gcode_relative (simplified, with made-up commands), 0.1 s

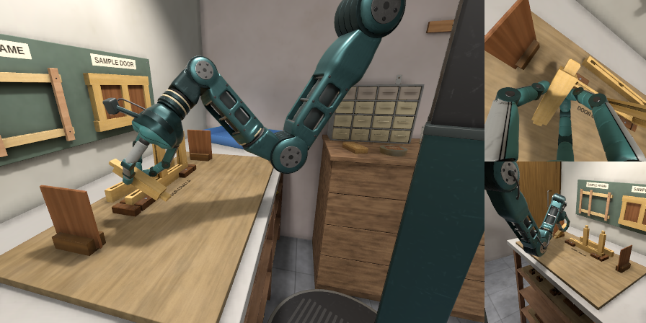R 393 396 942, 45 27 -85, 50 -87 -1, 18, tips 0 -37 153, 6 4 151, -7 4 152. Base. Camera -72 597 1118, 61 -72 -32, -76 -65 -1

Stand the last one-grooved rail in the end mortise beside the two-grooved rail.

G91 G1 X4.4 Y-1.3 Z3.5 A1.9 B-3.4 C0.0 S14.4
